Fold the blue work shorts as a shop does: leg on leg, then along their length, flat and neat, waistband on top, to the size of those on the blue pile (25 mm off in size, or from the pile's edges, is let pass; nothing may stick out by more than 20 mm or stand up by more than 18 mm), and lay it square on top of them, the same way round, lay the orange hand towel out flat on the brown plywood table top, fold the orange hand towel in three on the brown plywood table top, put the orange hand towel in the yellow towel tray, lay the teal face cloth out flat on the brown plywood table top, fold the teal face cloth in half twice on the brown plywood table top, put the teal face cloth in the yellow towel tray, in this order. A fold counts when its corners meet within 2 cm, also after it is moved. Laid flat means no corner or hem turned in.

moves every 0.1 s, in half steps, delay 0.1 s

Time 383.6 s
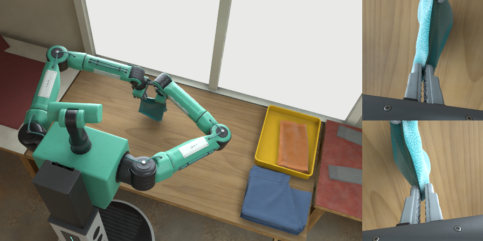C553 R489899574499598519533483593008e555866500 L466899582513598514467518407005e367830583

R481510455472500509500 L481512453472500511500e504520504
R494518484478500509500 L492518484478500509500
R504532514484500506500 L502532516484500506500
R511542534488500504500 L511542534488500504500
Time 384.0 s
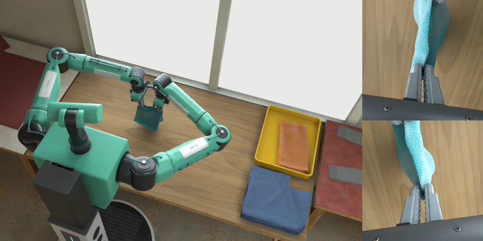C553 R487902567492600501533501594007e554868501 L463902574506600496467499406005e369835583

R513544540 L513544540
R513540540498500500500 L513540540
R513536538 L513536540500500500500
R515536540 L513534540e522524497
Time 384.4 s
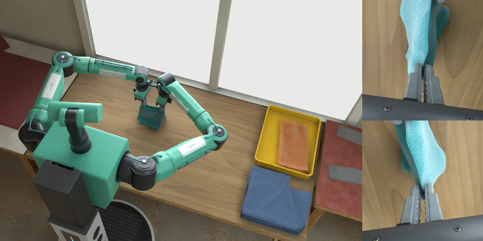C553 R490912576491600497533506594007e550872504 L466912583505600492467494406005e373842584

R515536542500502500500 L513536542e524528497
R515536542 L515536542e526528495
R513536542e479512521 L513538540e526530495
R513538540502500498500 L513538540502500498500e524530495
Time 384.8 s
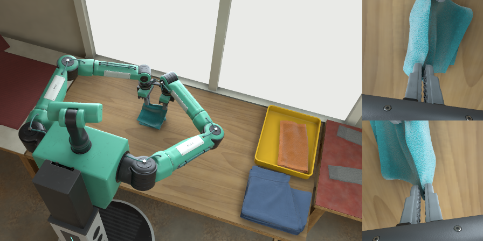C553 R493920585490599496534507594007e546875508 L470920592505600492467494406005e377847583

R515534542504500498500 L513534542504498498500
R513540540504500498500 L513538540
R515534542506500498500 L515534544504500498500
R513534542506500498500 L513534542506500498500
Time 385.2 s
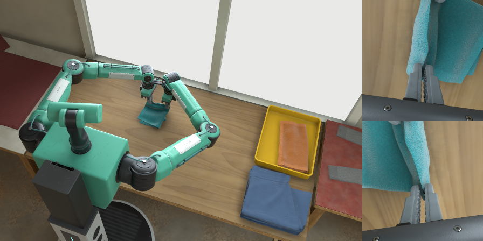C553 R496928594491600498533505594007e542877511 L473928601506600493467495406005e382853582

R513526536506500498500 L511526536506500498500
R509518528506500498500 L509520530506500498500
R507512520 L507512520
R504506512502500498500 L502506510
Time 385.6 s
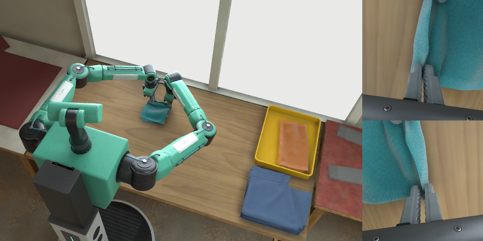C553 R499934602492600502533501594007e539878514 L476934609507600497467500406005e386857580

L500502504
hold
hold
hold
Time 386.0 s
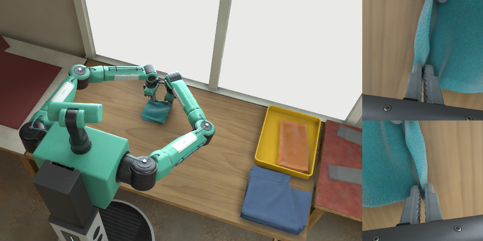C553 R499934603493600502533500594007e539878514 L476935610507600497467500406005e387858580

hold
R500500500 L498498500500500500510
R500500502502500500511 L498498502500500500514
R500500506 L500498504
R502500508500500500521 L500498506500502500518
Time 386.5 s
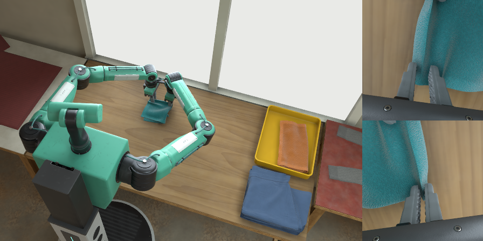C553 R499935603493600503533500594019e538878515 L476935611507600497467500406019e387858580

R504498508 L500496508
R504488508 L498488510502500498500
R506462506 L496462508e502480502
R506438502 L492438508e500466504
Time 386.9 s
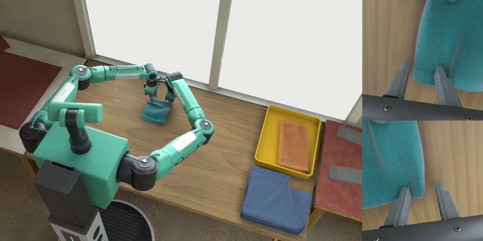C553 R501934605493600502533500594036e538877516 L476933613508600498467500406037e387856580

R498444496 L482442507500500502500e494470504
R486466490500502496497 L468462505500500504497e482478507
R470480485 L448476505502500504500
R455480479498502496500 L434478506502500504500
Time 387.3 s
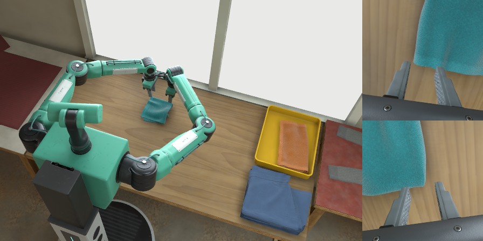C553 R500924604494600503534499594033e539873516 L472923614506600498467500406034e382849582

R443482474498502496500 L420482502502500504500
R437484472498502494496 L416484500500500504500
R435490470498502494500 L414488498500500506500e432486510
R435494470498502496500 L416490496500500506497e432484506
